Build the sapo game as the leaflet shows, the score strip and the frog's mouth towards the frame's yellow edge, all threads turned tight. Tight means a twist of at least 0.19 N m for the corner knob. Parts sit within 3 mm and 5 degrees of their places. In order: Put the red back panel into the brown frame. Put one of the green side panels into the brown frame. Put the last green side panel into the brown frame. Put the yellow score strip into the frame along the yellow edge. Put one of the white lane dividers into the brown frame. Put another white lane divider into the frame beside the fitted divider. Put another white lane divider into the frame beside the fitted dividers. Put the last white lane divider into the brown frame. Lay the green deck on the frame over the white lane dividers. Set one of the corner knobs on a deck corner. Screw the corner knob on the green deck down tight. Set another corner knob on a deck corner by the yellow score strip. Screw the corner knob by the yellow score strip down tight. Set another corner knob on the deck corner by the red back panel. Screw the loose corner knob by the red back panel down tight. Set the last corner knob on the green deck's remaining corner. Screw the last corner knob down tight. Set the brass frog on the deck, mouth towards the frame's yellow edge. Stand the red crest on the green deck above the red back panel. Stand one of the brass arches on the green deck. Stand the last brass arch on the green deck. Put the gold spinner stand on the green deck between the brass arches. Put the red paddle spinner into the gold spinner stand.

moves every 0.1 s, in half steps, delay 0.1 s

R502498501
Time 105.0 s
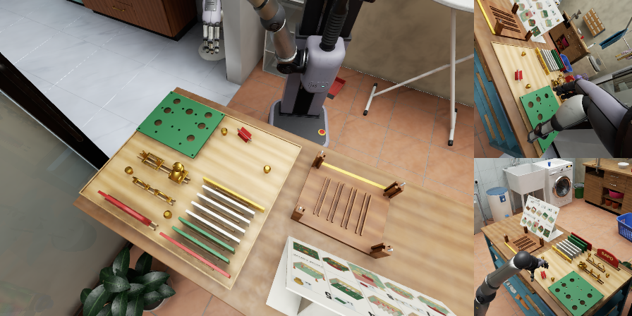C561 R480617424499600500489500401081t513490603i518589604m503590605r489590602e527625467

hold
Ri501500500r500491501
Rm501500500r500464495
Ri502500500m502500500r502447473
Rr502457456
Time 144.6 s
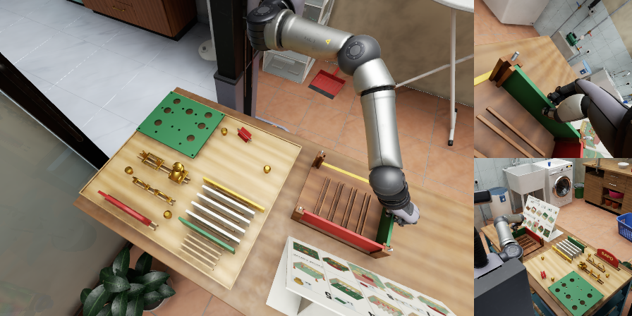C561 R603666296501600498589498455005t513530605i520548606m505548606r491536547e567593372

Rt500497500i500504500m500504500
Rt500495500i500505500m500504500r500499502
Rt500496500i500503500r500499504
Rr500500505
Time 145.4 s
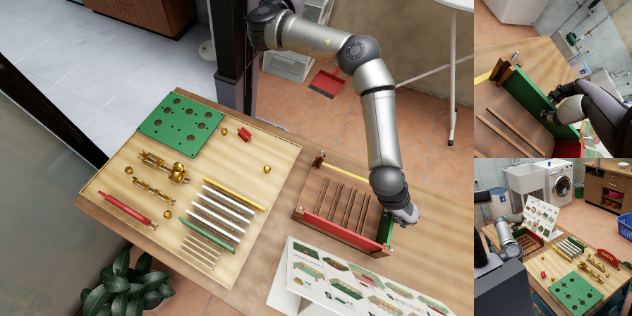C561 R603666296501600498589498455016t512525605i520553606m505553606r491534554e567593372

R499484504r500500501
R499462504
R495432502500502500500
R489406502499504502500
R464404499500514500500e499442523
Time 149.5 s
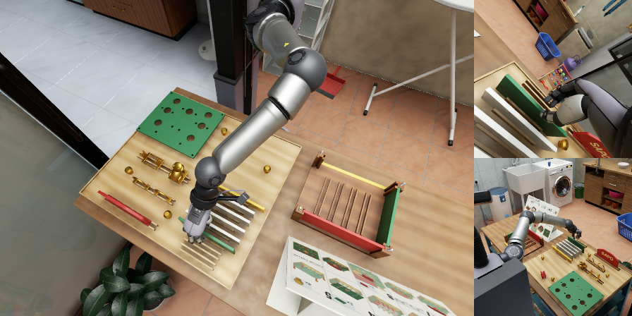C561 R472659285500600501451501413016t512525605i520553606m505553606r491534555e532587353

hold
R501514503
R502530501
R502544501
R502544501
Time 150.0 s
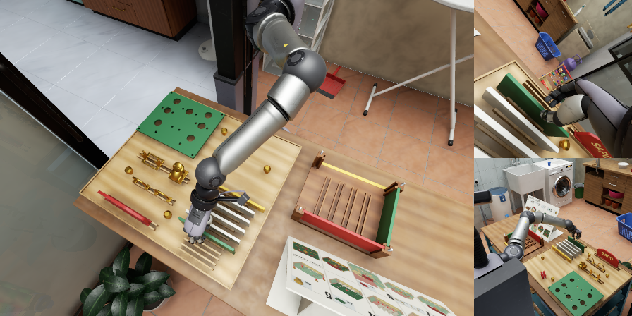C561 R472661285500600501451501413016t512525605i520553606m505553606r491534555e532588353

R501532503
hold
hold
hold
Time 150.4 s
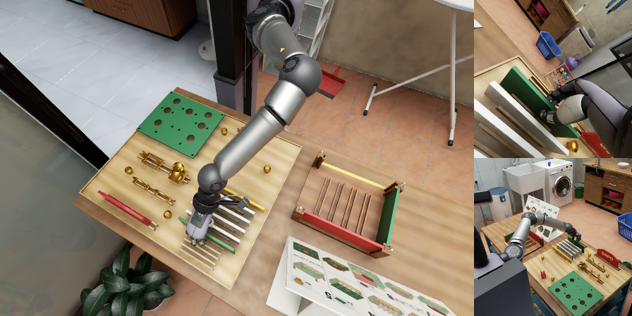C561 R472667284500600501451501413016t512525605i520553606m505553606r491534555e530590352

hold
Rt500506500i499495500m500495500
Ri499494500m500494500
Rt500506499i500493499m500494499
Rt500506499i500493499m500494499
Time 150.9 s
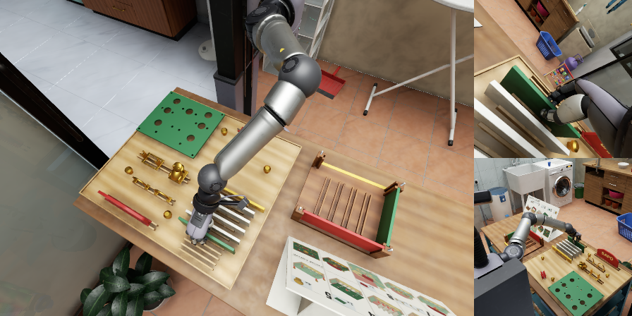C561 R472667284500600501451501413009t513529605i520550606m505550606r491534555e530590352

Rt500504499i500498499m500498499
Rt501511497i499496499m500496498r500500499
Rt502517493i498494497m500494496r500500497
Rt502519493i498492497m500492496
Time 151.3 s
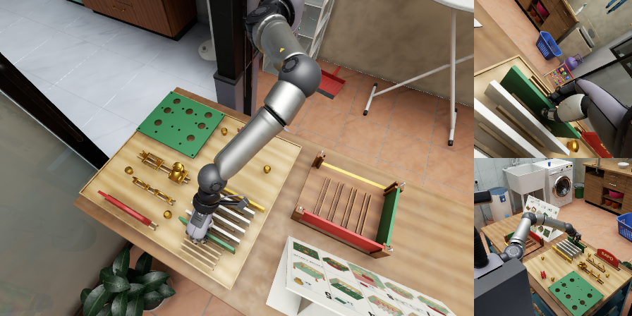C561 R472667285500600501451501413005t512529605i520547606m505547606r491534555e530590352

Ri498490496m499491496
Rr500500498
R502494501r500500498
R501474503r500500498
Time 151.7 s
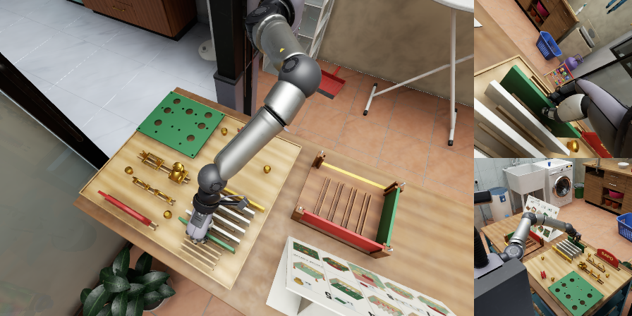C561 R472667284500600501451501413003t513531605i520547605m505547605r491534551e530590352

R502450501
R501420503498498499500r500501498
R505400504e522464515
R521396512498488499500e531456521
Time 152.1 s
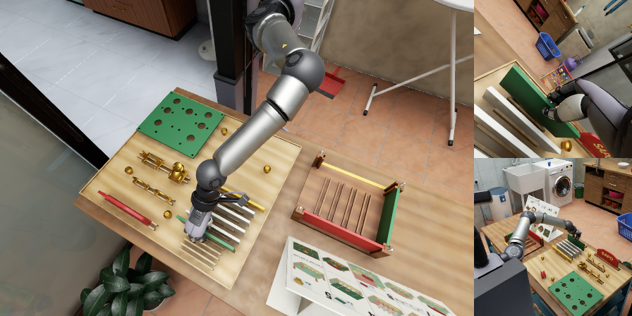C561 R472660284500600500452500412003t513531605i521547605m504547605r491535549e531588353

R541404522499476502500t502518493r500501498
R562428533499464502500
R577448539499456502500
R585464542499450502500
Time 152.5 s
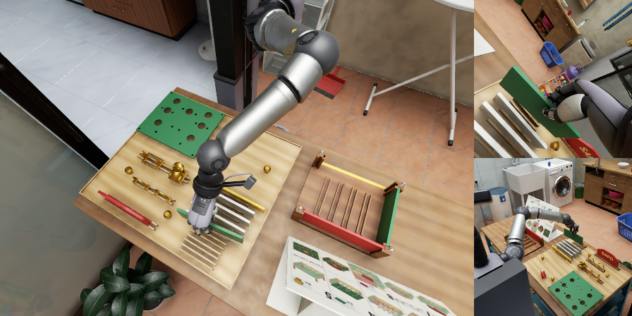C561 R478646287500600500463500407003t513531605i521547605m504547606r491536547e537580357

R588472543502448501500
R590476544502448501500
R590478546502448501500e533460541
R590478546500448500500e533464541
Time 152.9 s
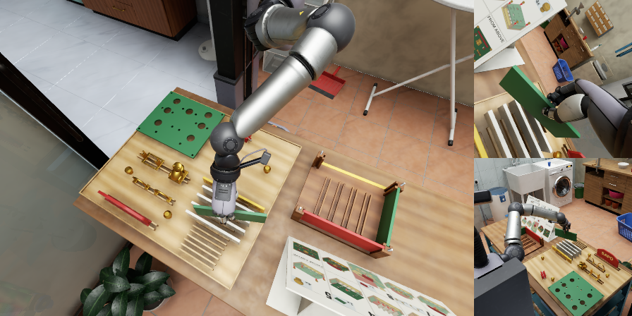C561 R492642294499600500489500401003t513531605i521547605m504547606r491536547e542571363

R590478546500448500500
R590476544500448500500
R590476546499446502500
R590476546499446502500
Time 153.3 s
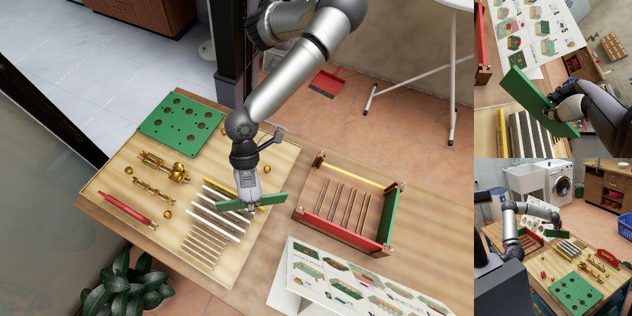C561 R506639301499600499517500402003t513531605i521547605m504547606r491536547e547565370

R590478546500448500500
R590482544502448501500e525480540
R590488546502448501500e526486538
R590492546500448500500
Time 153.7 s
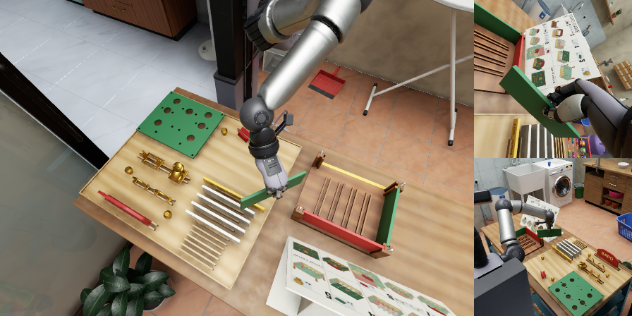C561 R520636307498600499544500410003t513531605i521547605m504547606r491536547e551560377

R590494546500448500500
R590496546500448500500
R590498546499446502500
R590496546500448500500e522494532
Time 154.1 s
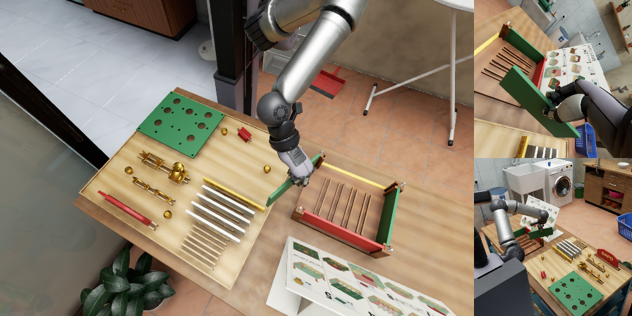C561 R533635314498600498567500426003t513531605i521547605m504547606r491536547e555558383

R588500545500448500500
R579516539500454500500
R568534535500460500500
R544548524498474499500
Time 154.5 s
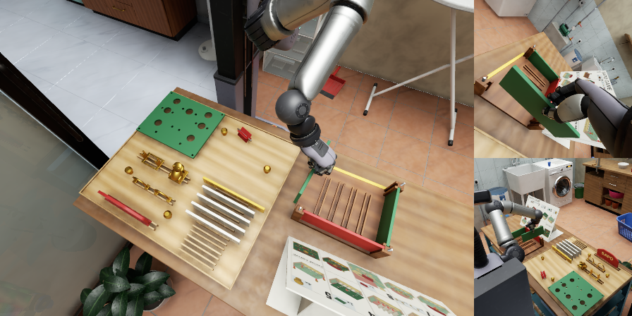C561 R547637321498600497585500447003t513531605i521547605m504547606r491536547e558557388

R525552514
R508540507500494500500
hold
hold
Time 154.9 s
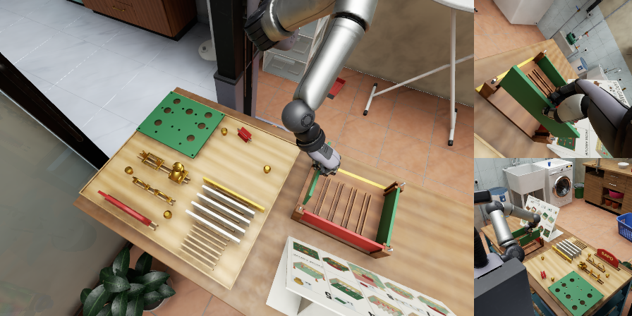C561 R551643323498600497589500454003t513531605i521547605m504547606r491536547e559559386

R501500503
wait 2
R499506502498500499500
R497512501497502497500e503510493
R497512501e503510493
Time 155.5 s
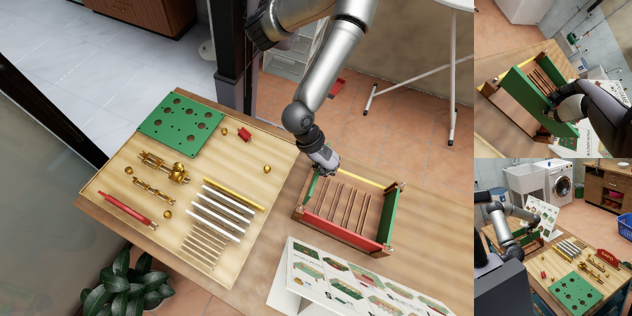C561 R551645323498600497589500455003t513531605i521547605m504547606r491536547e559560386

Re502508494
hold
hold
Rt503518493i497490496
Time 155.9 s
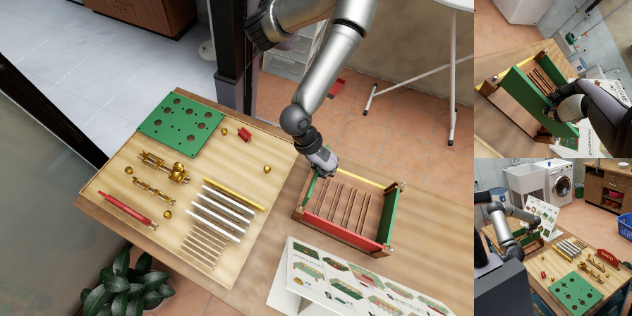C561 R551647322500600496589498454003t513531605i521547605m504547606r491536547e559561385

hold
hold
R501500503
R499502502
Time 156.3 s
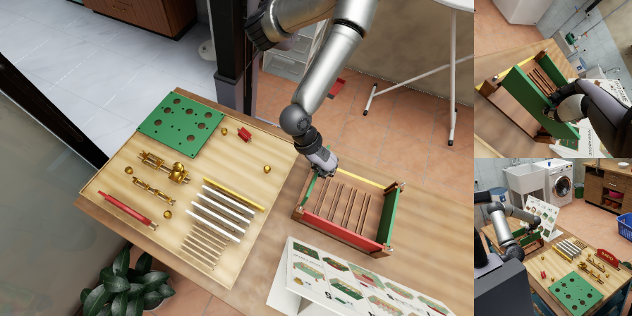C561 R551647322500600496589498454003t513531605i519547605m504547605r491536547e559561385

R499504502
R499506502
R499506502
R501506503
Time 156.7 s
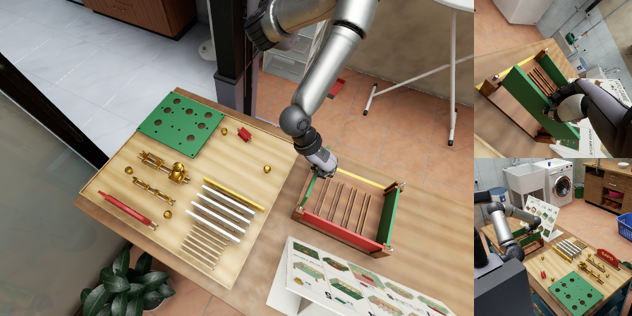C561 R551647322500600496589499454003t513531605i519547605m504547605r491536547e559561384

R500504504
R502502505
hold
R501500503503500499500
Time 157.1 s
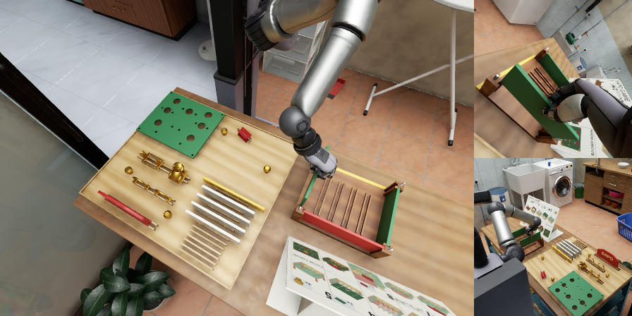C561 R551649323500600496589499454003t513531605i519547605m504547605r491536547e559562384

R501502503
R500504500
R500504500503500499500
R500504500503500499500
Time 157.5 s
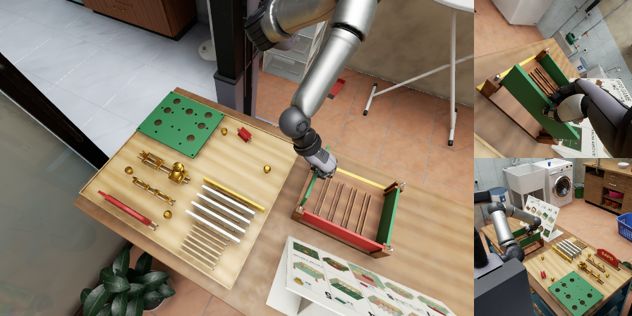C561 R551649323500600497589499454003t513531605i519547605m504547605r491536547e559562383

R500504500503500499500
hold
hold
hold
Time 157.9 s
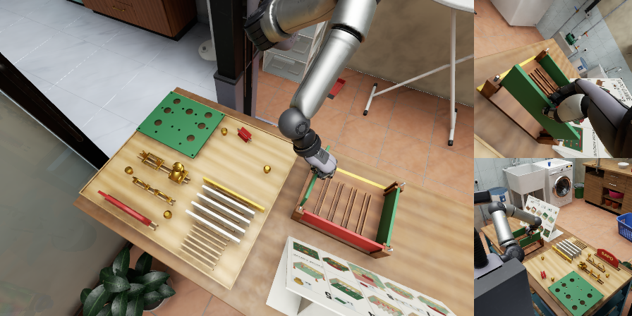C561 R551649323501600498589498454003t513531605i519547605m504547605r491536547e559562383

R500498500
R500492500t501518493
R499490502497498501500
R499488502495496502500
R500488504493494502500
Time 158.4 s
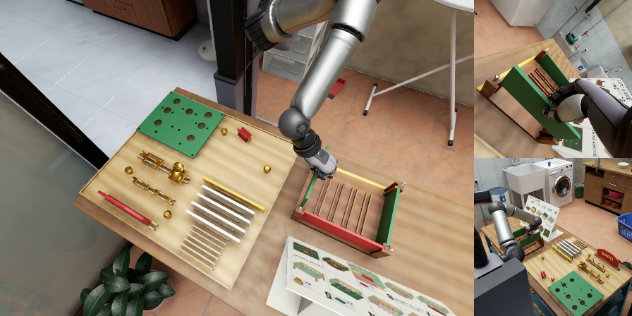C561 R551648322501600498589499454003t512531605i519547605m504547605r491536547e559562383

R500490504493494502500
hold
R499496502497496501500
hold
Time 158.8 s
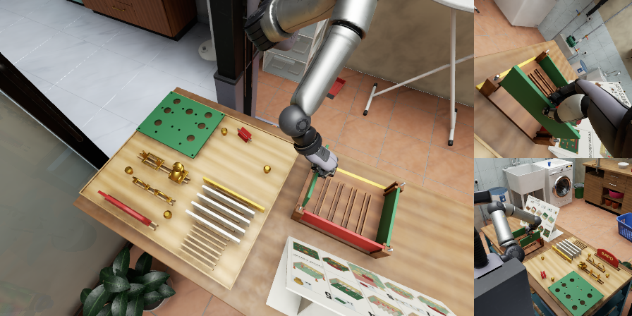C561 R551647323500600495590498457003t512531605i519547605m504547605r491536547e559561384

hold
R499498502500500500500
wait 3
R501498503502502501500
R501496503503504499500
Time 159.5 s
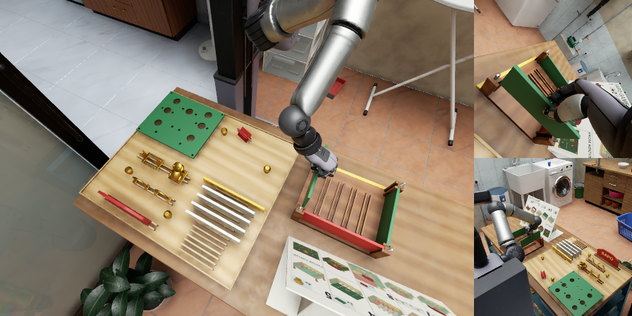C561 R551647322500600495591498458003t512531605i519547605m504547605r491536547e559561384

hold
hold
R499498502500502500500
hold
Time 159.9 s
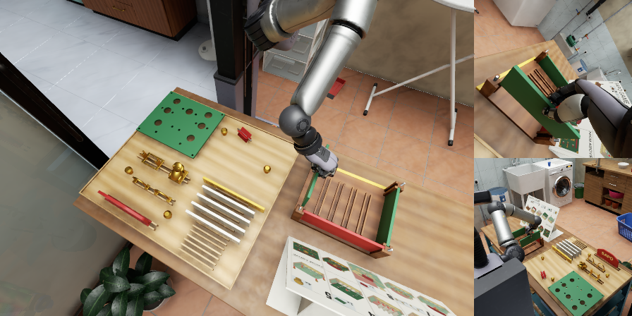C561 R551647322500600496590498456003t512531605i519547605m504547605r491536547e559561384

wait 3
R499500502
R499502502
R499506502
R501508503
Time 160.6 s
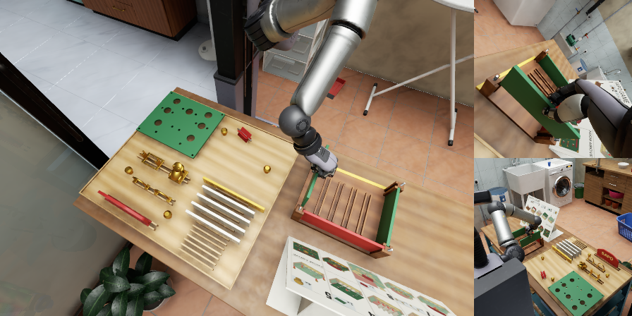C561 R550647322500600496590498456003t512531605i519547605m504547605r491536547e559561384

R501508503
R502504505
R502502505
hold
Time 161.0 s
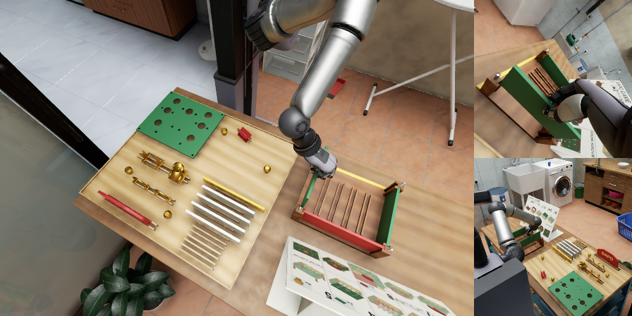C561 R551649322500600496590498456003t512531605i519547605m504547605r491536547e559561383

R501500503503500499500
R499502502
R500502500504500500500
R500502500504500500500
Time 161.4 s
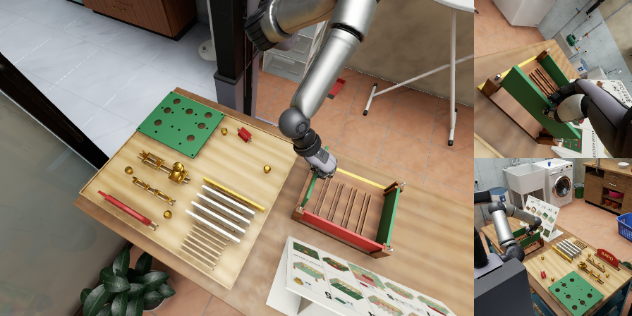C561 R551649323500600497590498455003t512531605i519547605m504547605r491536547e558562383

R500502500
R500500500503500499500
hold
R499498502
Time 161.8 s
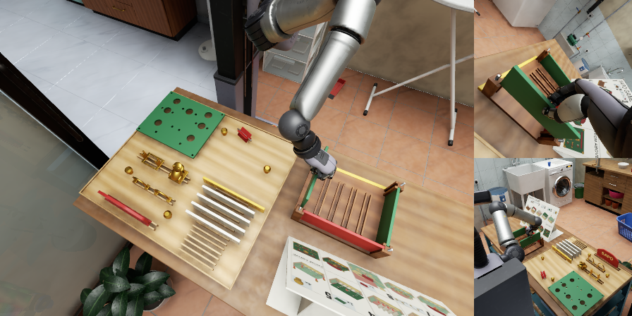C561 R551650322501600499590499456003t512531605i519547605m504547605r491536547e558562382

hold
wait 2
R499512502
R499528502
R499544502e503526475
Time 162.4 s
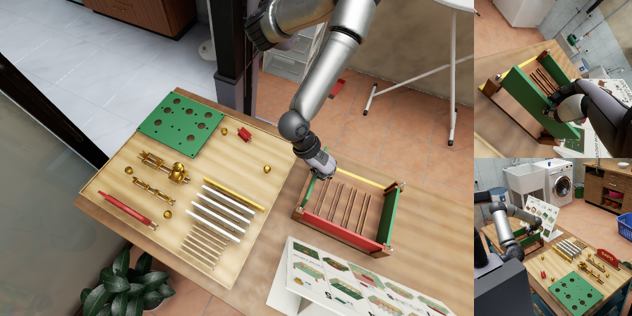C561 R551650322501600499590499455003t512531605i519547605m504547605r491536547e558562382

R499552502
R501558503
R501558503
R501552503
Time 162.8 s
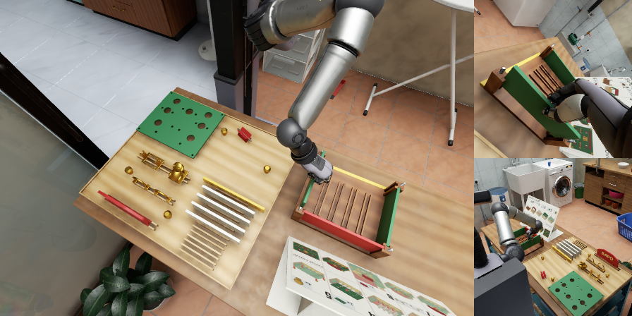C561 R551657322501600499590499455003t512531605i519547605m504547605r491536547e558566378

R499544502
R499530502
hold
hold
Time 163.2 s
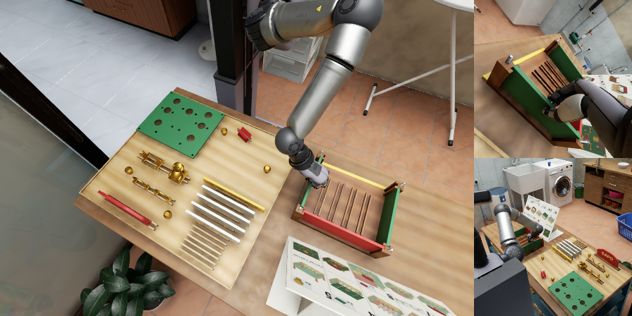C561 R551665322501600499590499455003t512531605i519547605m504547606r491536547e558570374

hold
hold
Rt501509497i499495498m500496498
Rt501500500i500499500m500499500
R501498503t500499500i500502500m500501500
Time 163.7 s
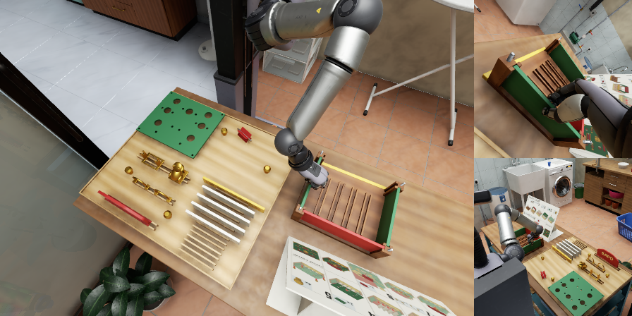C561 R551666322501600499590499455004t512531605i519547605m504547606r491536547e558571374

Rt500498500i500503500m500503500
Rt500497500i500504500m500504500
Rt500496500i500505500m500505500r500499502
Ri500503500r500499504
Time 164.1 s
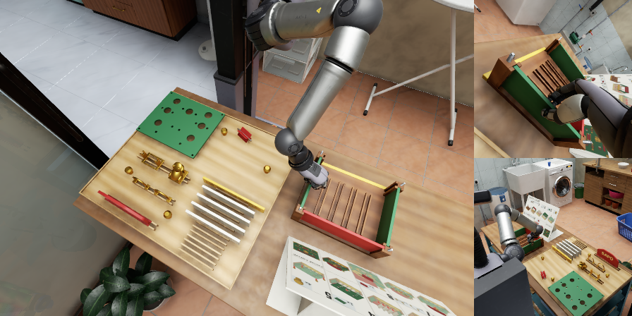C561 R551666322501600499590499455011t512528605i519551606m504551606r491536547e558571374

Rm501502500r500498506
Rr500499505
Rr500499504
Ri501500500
